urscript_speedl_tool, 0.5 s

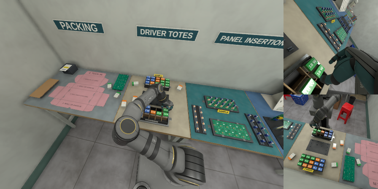R 180 628 366, -8 99 -9, 98 6 -19, 25, tips 12 13 105, 13 65 105, 5 36 62. Base. Camera 751, 0 78 62, 100 0 0

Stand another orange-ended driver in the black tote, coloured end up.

speedl(in_tool([0.000, 0.000, 0.000, 0.00, 0.00, 0.00]), a=5)
rq_move(177)
set_thumb([0.000, 0.000, 0.000])
set_index([0.000, 0.000, 0.000])
set_middle([0.000, 0.000, 0.000])
set_base([0.029, 0.029, 0.000])
